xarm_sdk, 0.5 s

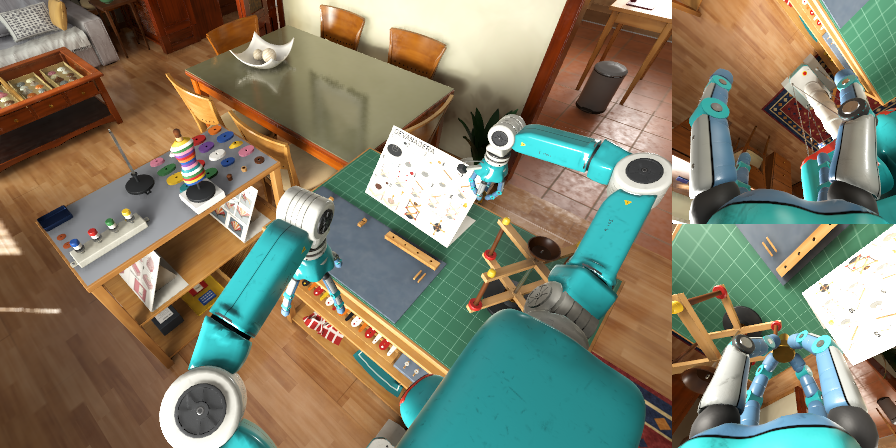R 320 -611 362, 2 -1 -100, 8 -100 1, 18, tips 0 -15 123, 15 0 123, 0 17 123, -17 0 123. L 404 -13 497, 2 0 -100, -1 -100 0, 126, tips 0 73 123, 73 0 123, 0 -73 123, -73 0 123. Base. Camera 99 237 1133, 45 -47 -76, -74 -67 -2
right.set_servo_cartesian([319.6, -610.6, 361.9, 179.2, -1.0, 4.7])
right.set_gripper_position(124)
right.move_thumb(0.0, -14.9, 123.2)
right.move_index(14.8, 0.0, 122.9)
right.move_middle(0.0, 16.9, 122.7)
right.move_ring(-17.0, 0.0, 123.4)
left.set_servo_cartesian([404.1, -13.5, 496.7, -179.8, -0.9, -0.5])
left.set_gripper_position(850)
left.move_thumb(0.0, 72.7, 123.1)
left.move_index(72.8, 0.0, 123.1)
left.move_middle(0.0, -72.8, 123.1)
left.move_ring(-72.7, 0.0, 123.1)
base.move(0.0, 0.0, 0.0)

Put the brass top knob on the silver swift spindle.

right.set_servo_cartesian([332.5, -608.4, 358.2, 179.8, -0.6, 4.8])
right.set_gripper_position(22)
right.move_thumb(-1.0, 0.6, 114.7)
right.move_index(-7.1, 0.0, 110.0)
right.move_middle(-3.0, -5.0, 110.7)
right.move_ring(8.0, 0.0, 109.4)
left.set_servo_cartesian([416.8, -11.6, 492.9, -180.0, -0.3, -0.3])
left.move_ring(-72.8, 0.0, 123.1)
base.move(-142.9, -0.4, 0.1)
